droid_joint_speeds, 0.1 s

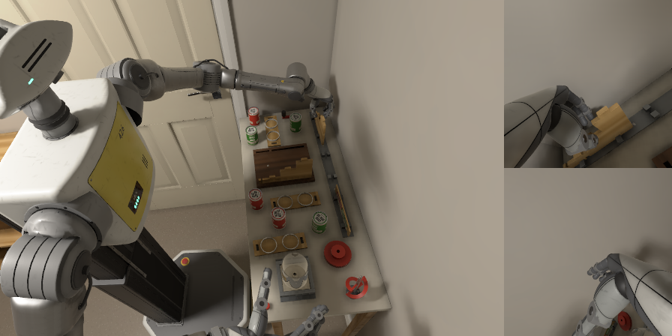R joints -13 35 20 136 -119 49 -83, 477 -255 1266, 54 84 1, 78 -50 -38, 104, tips 9 -10 133, 25 112 135, 7 113 135, -11 113 131. L joints 21 53 -26 72 50 -44 14, 660 569 924, -2 0 -100, -100 -6 2, 25, tips 15 -30 134, 25 -71 136, 6 -71 135, -11 -72 131. Torso joints 925. Base. Camera 464 -420 1894, -8 60 -80, 99 0 -11

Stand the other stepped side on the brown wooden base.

[0.00, 0.00, 0.00, 0.00, 0.00, 0.00, 0.00, 0.00, 0.000, 0.000, 0.000, 0.000, 0.000, 0.000, 0.000, 0.000, 0.000, 0.000, 0.000, 0.000, 0.02, -0.09, -0.04, -0.17, 0.01, 0.11, -0.09, 0.76, 0.000, 0.000, 0.000, 0.000, 0.000, 0.000, 0.000, 0.000, 0.000, 0.000, 0.000, 0.000, 0.000, 0.000, 0.000, 0.00]
